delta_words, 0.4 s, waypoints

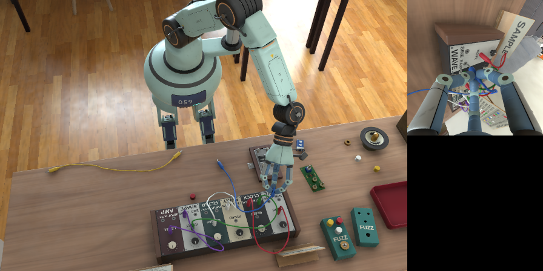R 233 1083 590, -15 72 -67, -15 -69 -71, 5, tips 0 -9 144, 11 4 145, -10 3 145. Base. Camera 1199, 1 80 60, 100 -1 0

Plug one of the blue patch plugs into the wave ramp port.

R left 6 down 4 near 7 tipaway 2 tipleft 3 close 5t500501499i484498491m516498491 B500500500
